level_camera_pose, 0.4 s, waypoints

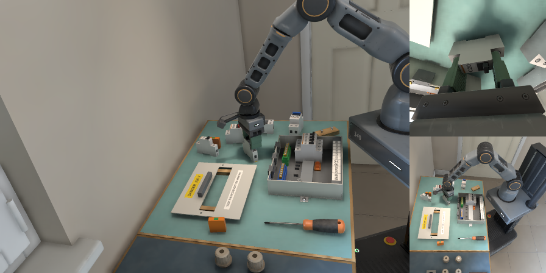R 65 645 1075, 0 100 0, -33 0 95, 44. Base. Camera 703, -8 49 87, 99 16 0
R516661519500600500467500595044 B500500500

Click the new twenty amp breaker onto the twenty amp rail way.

R523650513501600500508500600034
